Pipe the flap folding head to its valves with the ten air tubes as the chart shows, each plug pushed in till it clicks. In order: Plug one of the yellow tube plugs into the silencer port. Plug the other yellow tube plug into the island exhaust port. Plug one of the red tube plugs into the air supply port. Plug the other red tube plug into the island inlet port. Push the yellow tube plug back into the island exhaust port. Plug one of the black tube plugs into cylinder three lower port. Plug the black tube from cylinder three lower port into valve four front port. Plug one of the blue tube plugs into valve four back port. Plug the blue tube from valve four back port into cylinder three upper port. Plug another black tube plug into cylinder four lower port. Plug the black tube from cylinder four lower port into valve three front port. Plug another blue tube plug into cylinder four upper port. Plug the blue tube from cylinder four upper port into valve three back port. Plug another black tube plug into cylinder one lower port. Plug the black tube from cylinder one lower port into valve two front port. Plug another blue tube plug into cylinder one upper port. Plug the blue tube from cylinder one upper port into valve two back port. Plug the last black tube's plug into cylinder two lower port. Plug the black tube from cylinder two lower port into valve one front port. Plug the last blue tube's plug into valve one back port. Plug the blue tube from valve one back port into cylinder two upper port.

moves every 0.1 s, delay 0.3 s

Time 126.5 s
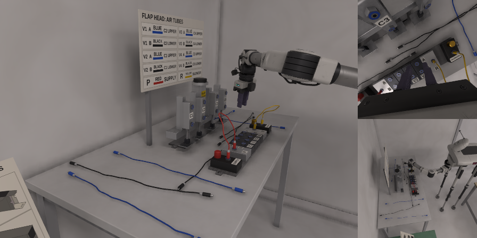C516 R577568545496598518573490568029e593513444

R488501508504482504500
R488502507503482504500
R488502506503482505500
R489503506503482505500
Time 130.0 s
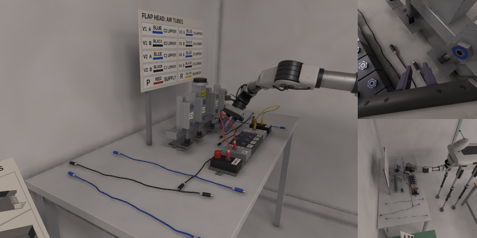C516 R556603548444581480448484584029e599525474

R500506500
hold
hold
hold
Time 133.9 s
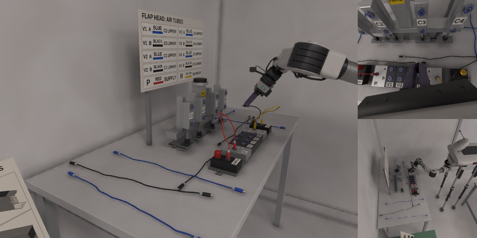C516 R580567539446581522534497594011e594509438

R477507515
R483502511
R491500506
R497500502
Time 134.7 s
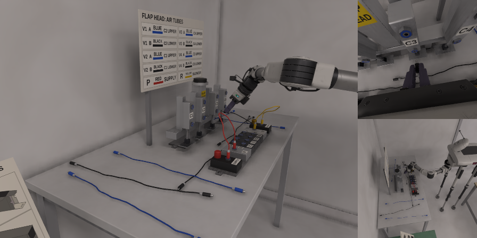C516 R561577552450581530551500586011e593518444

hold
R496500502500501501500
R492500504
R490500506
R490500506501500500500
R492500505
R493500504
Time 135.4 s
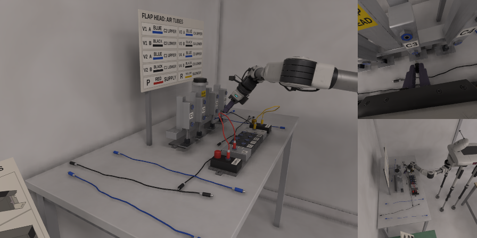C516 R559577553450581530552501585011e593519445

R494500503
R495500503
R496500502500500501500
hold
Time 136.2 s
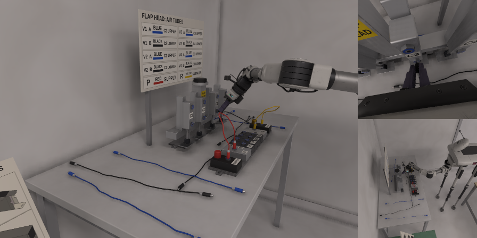C516 R555577556450581531553500585010e593520448

R491500505
R492500504
R492499504
hold
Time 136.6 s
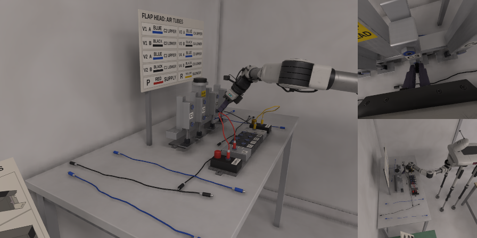C516 R554577557450581531552500585011e593520449

hold
R495499502
R498499500
R500499499
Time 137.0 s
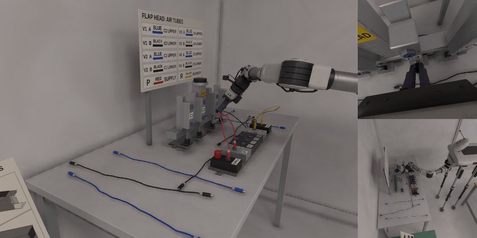C516 R554577557451582530552500585011e593520450

R501499499
hold
hold
R500499499500500500518
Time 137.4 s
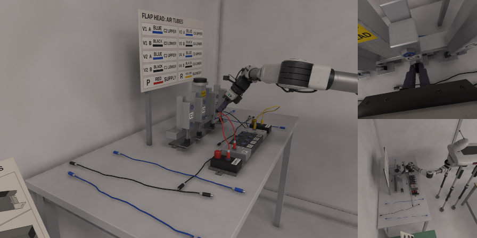C516 R554577557450581531553500585011e593520449

hold
R499499499
hold
R500500500
hold
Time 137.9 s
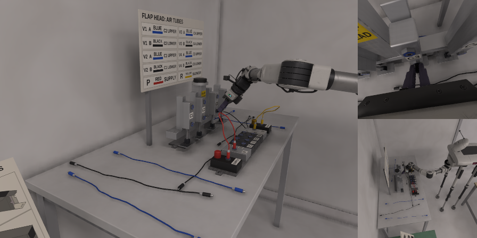C516 R554577557449580531553500585019e593520448

hold
hold
R505494497
R511487494500501500500
R521479491501508500500
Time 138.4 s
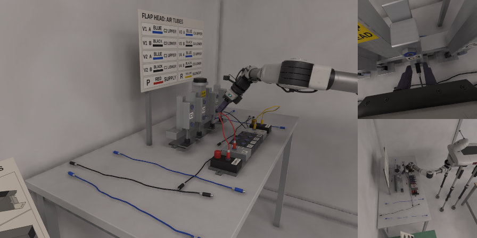C516 R554577556449580531552500585029e593520448

R531476491503514500500
R533482504503517500500
R533491521503519500500
R533497535503519500500
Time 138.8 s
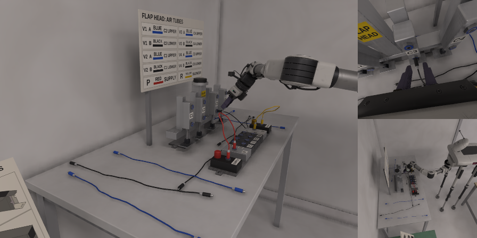C516 R562569553453580538561499579029e593516440

R533499539504519500500e500506519
R533499540504519499500
R532500538503518499500
R527500533503515499500
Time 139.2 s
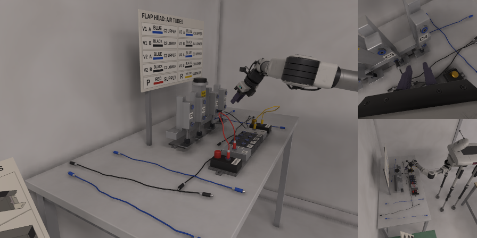C516 R577567566465577553581496559029e593518444

R520500524503511499500
R511499512
R504499504501502500500
hold
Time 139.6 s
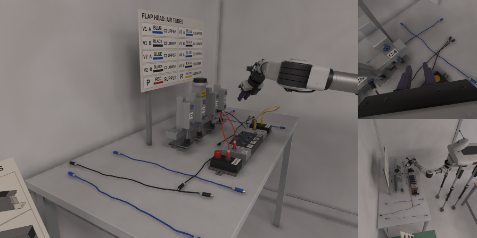C516 R588567580480575562592492539029e593521452

hold
hold
B505495500
B514485500
B522476501
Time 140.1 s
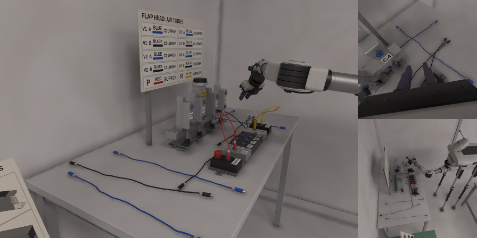C516 R589567581481575563592492537029e593522453

R499504503499500500500 B526471501
B525472501
B520478500
B511488500
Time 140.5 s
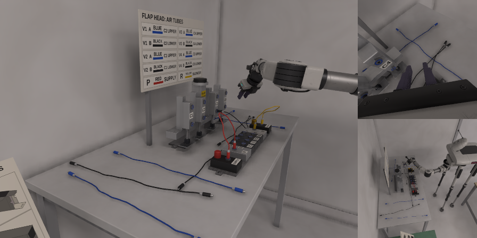C516 R587567590481575563592492538029e591522464

hold
hold
hold
hold
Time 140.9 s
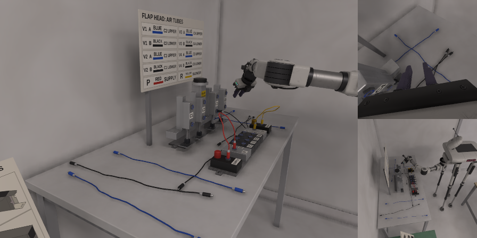C516 R585567601481575563592492538029e589522473

hold
hold
hold
hold
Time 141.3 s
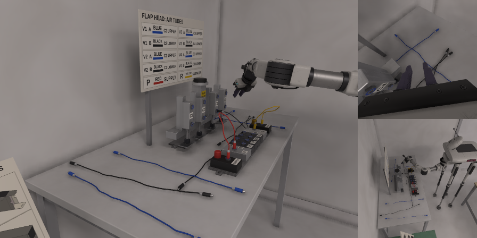C516 R585567600480575563592492538029e589522472

R502500500500501500500
R515499500501504500500
R530500500502508499500
R540504504502513498500
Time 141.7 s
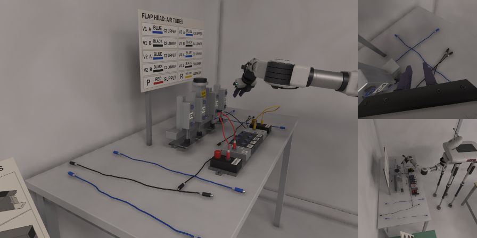C516 R585567600480575563592492538029e589522472

R543510511502516498500
R539518520503517499500
R532524527503518498500
R524526531502518498500
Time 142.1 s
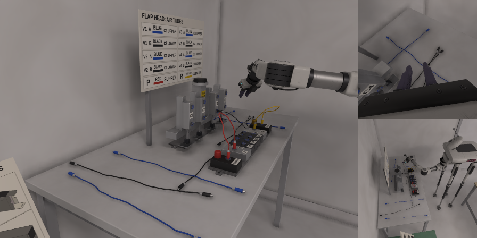C516 R599568601491574567597490523029e589525473

R519525534502518498500
R510520538502517497500
R501516541502516498500
R498520534502511499500
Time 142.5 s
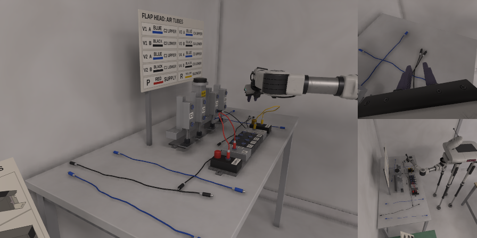C516 R611578613512571569599487497029e592536484

R499525524502506499500
R500524514
R501520508
R501511503
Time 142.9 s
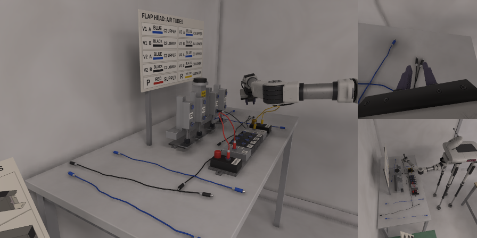C516 R613587629528569567596484477029e599547499

hold
hold
hold
hold
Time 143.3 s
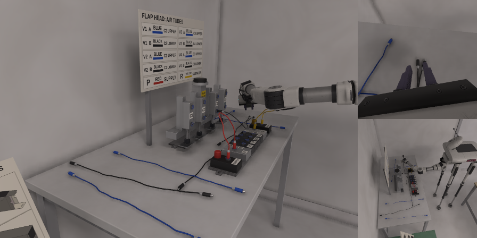C516 R613594632529568567596484475029e601550502

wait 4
R500500501
hold
hold
hold
R502506505500503503490
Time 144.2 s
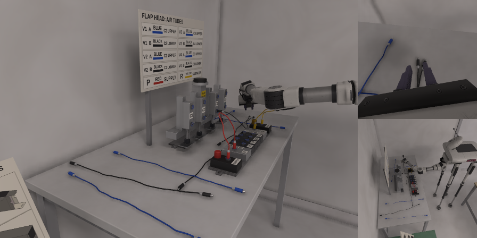C516 R613593632528568567596484476029e601550502

R505512511501506505500
R509518516502508507500
R509521517503509509500
R508520514502508507500
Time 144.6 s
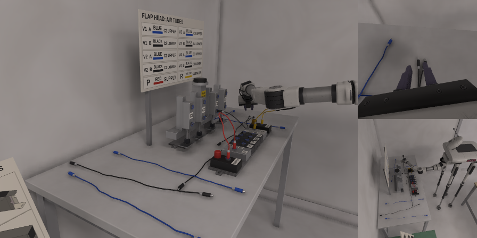C516 R614596634529569566595488471029e603551505

R504517509501505505500
R502513504501502503500
R501509501501501501500
R500504501
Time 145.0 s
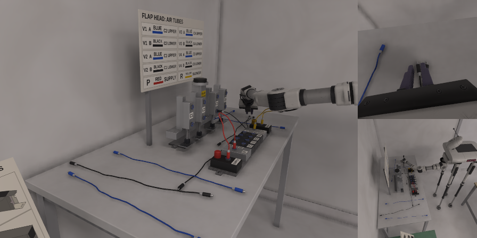C516 R617604640529570565592498460019e610554512

R498502501
R497501501
R497501501
R498502501
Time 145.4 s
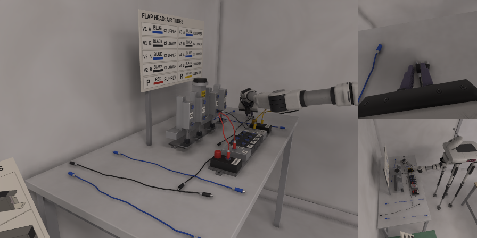C516 R617607641529570565591499460019e611556513

R499504500
R500506500
R500506500
hold
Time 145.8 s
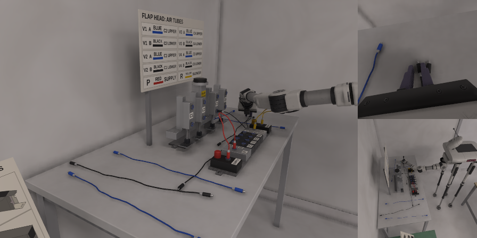C516 R616607641529570565591499460019e611556513

hold
hold
hold
R500501500500500501481
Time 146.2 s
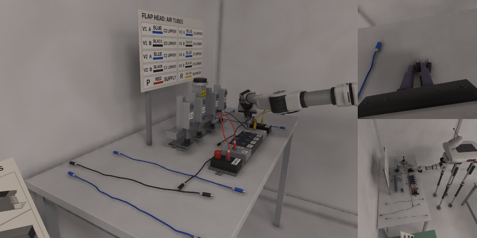C516 R616609641529570566592500460019e612557513

hold
hold
hold
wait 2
R500495500
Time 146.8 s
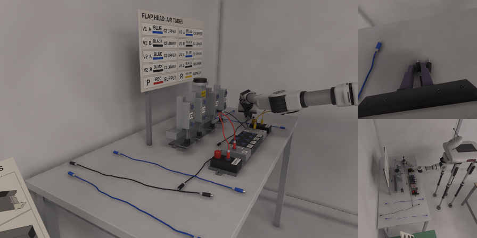C516 R616609641529570566592500460012e611557513

R500484500
R500468501
R500455501
R500460500
